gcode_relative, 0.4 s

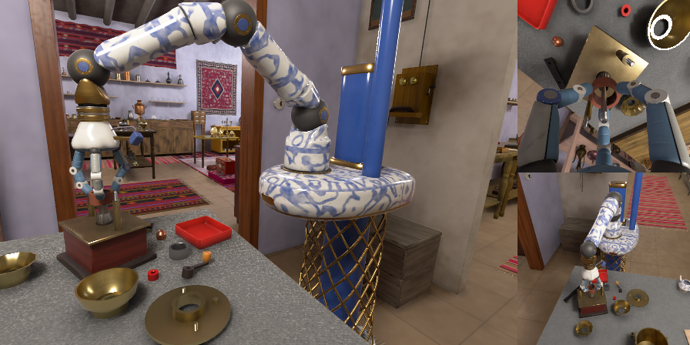R 624 -29 959, -1 2 -100, 93 38 0, 41, tips 0 -27 146, 25 15 146, -25 14 146. Base. Camera 641 644 1140, -52 -83 -22, -85 53 4

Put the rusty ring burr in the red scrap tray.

G91 G1 X-10.1 Y-1.3 Z70.1 A0.0 B-0.1 C-0.5 S26.1
